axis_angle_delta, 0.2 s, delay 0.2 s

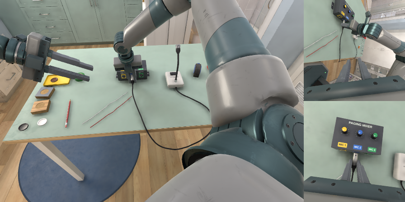R 656 -446 839, 15 -21 -97, -63 -77 7, 18. L 566 -200 1072, -43 -73 -53, -6 -57 82, 30. Camera 113 -58 1397, 48 -47 -74, -70 -71 0

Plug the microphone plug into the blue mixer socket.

right position: 0.6 -0.5 0.0; gripper: 0.0
left position: 0.0 0.0 0.0
